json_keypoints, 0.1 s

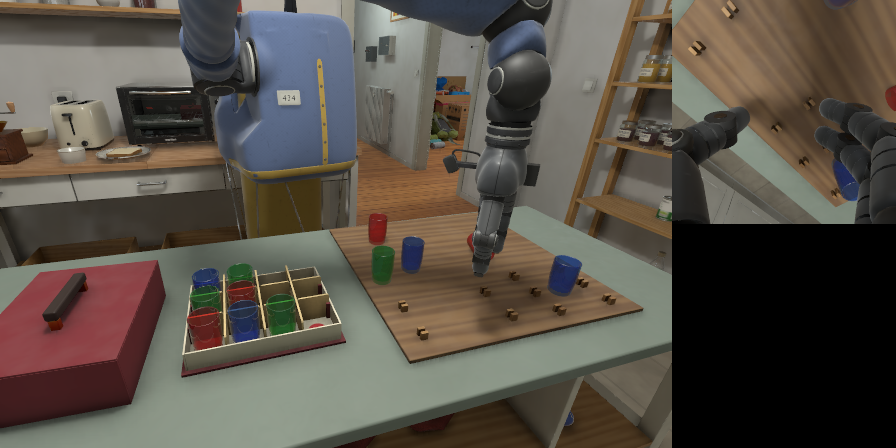R 836 59 118, 1 0 -100, -60 80 -1, 67, tips 0 -46 177, 15 44 178, -15 44 178. Base. Camera 1199 -387 404, -82 39 -42, 42 91 1
{"arm": {"points": [834.4, 59.0, 237.6, 861.7, 23.9, 117.9, 809.8, 94.0, 117.3], "thumb": [0.0, -45.9, 176.5], "index": [15.2, 44.2, 178.0], "middle": [-15.2, 43.7, 177.6]}, "base": [0.0, 0.0, 0.000]}

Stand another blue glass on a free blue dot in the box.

{"arm": {"points": [845.0, 110.6, 237.2, 872.4, 75.6, 117.5, 820.4, 145.8, 117.0], "thumb": [0.0, -46.1, 176.5], "middle": [-15.2, 44.0, 177.6]}}
